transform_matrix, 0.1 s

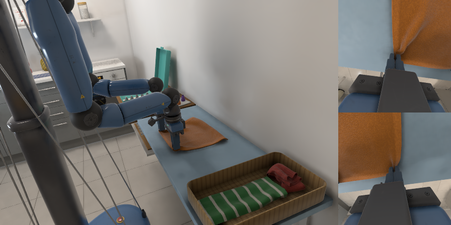R 397 -129 29, 0 0 -100, 0 -100 0, 5. L 397 68 28, 0 -1 -100, 0 -100 1, 6. Base. Camera 144 -899 540, 27 88 -40, 93 -34 -11
right matrix: 1.000 0.002 0.001 0.397 0.002 -1.000 0.005 -0.129 0.001 -0.004 -1.000 0.029; gripper: 0.005
left matrix: 1.000 -0.001 0.000 0.397 -0.001 -1.000 -0.007 0.068 0.000 0.007 -1.000 0.028; gripper: 0.006
base: 0.000 0.000 0.000

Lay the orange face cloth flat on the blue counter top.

right matrix: 1.000 0.002 0.002 0.372 0.002 -1.000 0.024 -0.129 0.002 -0.024 -1.000 0.020; gripper: 0.009
left matrix: 1.000 -0.001 -0.001 0.371 -0.001 -1.000 -0.027 0.067 -0.001 0.027 -1.000 0.019; gripper: 0.021
